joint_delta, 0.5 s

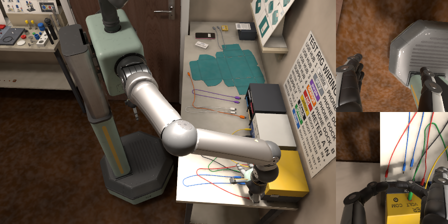R joints -3 104 -22 81 -64 24 10, 373 -675 923, 7 10 -99, 28 95 11, 14, tips 0 -17 129, 23 97 134, 0 15 131, -23 102 129. L joints 29 41 -128 90 -3 -41 -150, 97 254 470, 0 0 -100, 0 -100 0, 126, tips 0 76 145, 23 -74 147, 0 -74 147, -23 -74 147. Torso joints 731. Base. Camera -42 -901 1891, 21 58 -79, 93 -36 -2

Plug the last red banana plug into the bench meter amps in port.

R262451656451588481505501t500500500i500505495m500500500r500500500 L501501500502500500499500 T499 B500500500
